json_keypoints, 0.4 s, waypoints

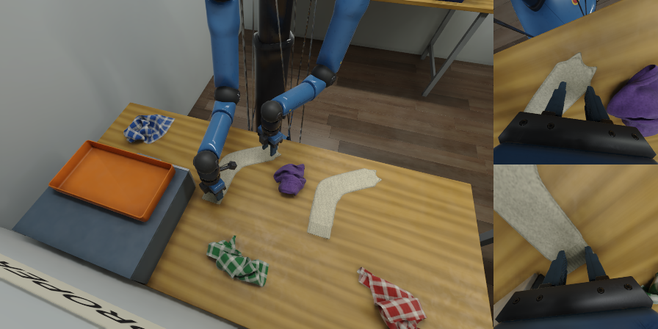R 464 -347 26, 0 0 -100, 84 54 0, 36. L 308 -101 45, 0 0 -100, 85 53 0, 37. Base. Camera 900 -262 885, -54 5 -84, 16 99 -4
{"right": {"points": [463.6, -346.6, 146.0, 440.0, -361.8, 26.0, 487.1, -331.9, 26.0]}, "left": {"points": [307.9, -101.5, 165.2, 332.6, -86.3, 45.3, 284.3, -116.3, 45.0]}, "base": [0.0, 0.0, 0.000]}

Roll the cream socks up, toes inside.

{"right": {"points": [463.7, -346.6, 146.0, 440.1, -361.8, 26.0, 487.2, -331.9, 25.9]}, "left": {"points": [308.3, -100.6, 145.3, 333.0, -85.7, 25.4, 284.8, -115.8, 25.2]}}
